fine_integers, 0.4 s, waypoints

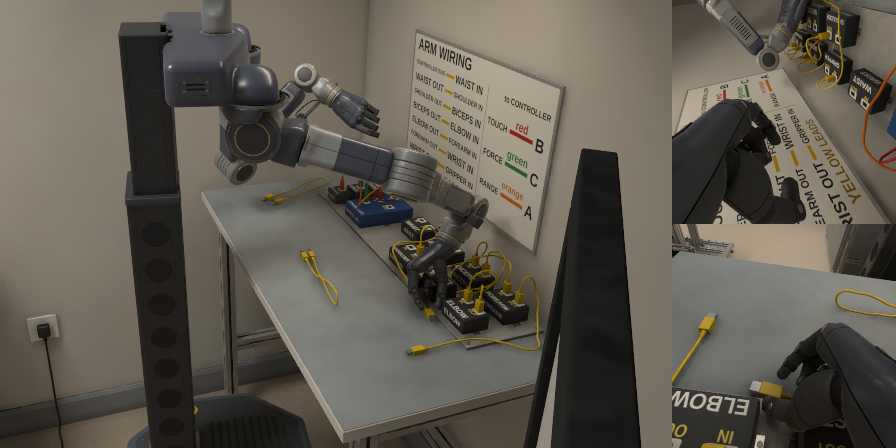R 448 -249 827, -2 -50 -87, -100 4 0, 12, tips 19 28 125, 16 66 125, 6 44 74, -10 40 66, -21 40 59. L 458 240 1052, 85 0 -53, 0 100 -1, 24, tips 16 -20 107, 16 -74 107, 6 -44 74, -10 -40 66, -21 -39 60. Base. Camera -68 -1474 1637, 22 88 -43, 97 -22 3
44840,-24941,82721,18833,-19639,5049,1189,1876,2780,12535,1596,6570,12547,573,4366,7408,-959,4012,6583,-2126,3985,5887,45796,23981,105213,-13,21262,-66,2367,1648,-2001,10676,1645,-7357,10745,642,-4379,7395,-970,-4002,6593,-2096,-3864,5972,0,0,0

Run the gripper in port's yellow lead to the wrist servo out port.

45173,-23597,84646,18827,-19649,5035,2602,1618,1789,12452,1481,7524,12563,602,4349,7313,-960,4013,6593,-2119,3938,5938,45820,23986,105175,-9,21262,-55,2361,1647,-2002,10677,1603,-7316,10762,643,-4380,7405,-974,-4008,6589,-2070,-3857,5978,-25,-26,-2
